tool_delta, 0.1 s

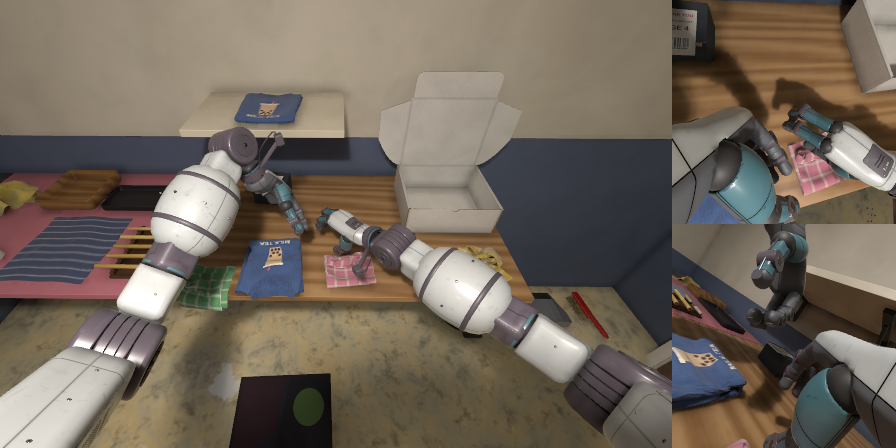R -18 652 637, -35 84 41, -55 -54 64, 60, tips 21 18 153, 30 98 154, 6 99 154. L -95 548 577, 52 62 -59, -2 -68 -73, 27, tips 21 -35 153, 30 -82 154, 6 -82 154. Base. Head 0 43. Camera 1503, 0 68 73, 100 0 0

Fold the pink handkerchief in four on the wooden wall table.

R489483470511500500490t500506500i500495500m500495500 L500500500500500500501t500500501i500501500m500500500 B500500500 E499500
